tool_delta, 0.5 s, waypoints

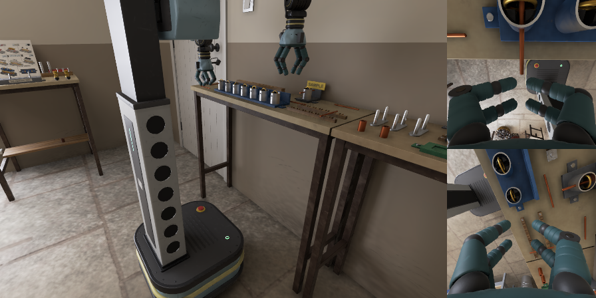R 239 102 876, -1 100 0, 96 1 27, 32, tips 19 -24 131, 19 24 131, -19 24 131, -19 -24 131. L -92 212 1185, 0 100 0, 57 0 -82, 11, tips 19 14 109, 19 -14 109, -19 -14 109, -19 14 109. Base. Camera 1063, -1 43 90, 100 1 0

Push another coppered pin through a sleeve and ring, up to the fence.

R500500500500500500501t500500500i500499500m500500500r500500500 L494484507500500500501t500499500i500501500m500500500r500500500 B500500500
